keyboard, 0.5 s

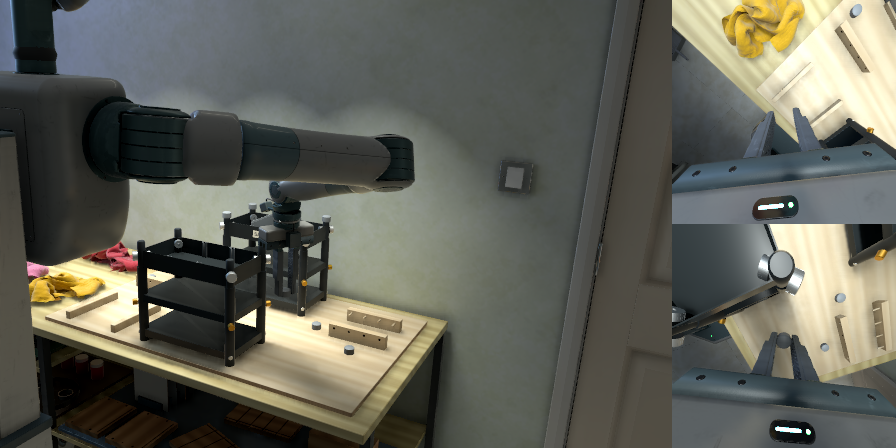R -100 538 1359, 1 100 2, 83 -1 56, 25. L -692 496 1550, 0 100 0, 87 0 49, 34. Base. Camera 1511, 1 26 97, 100 -5 0

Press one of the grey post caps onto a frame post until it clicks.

R> a87 r95 s41 x25
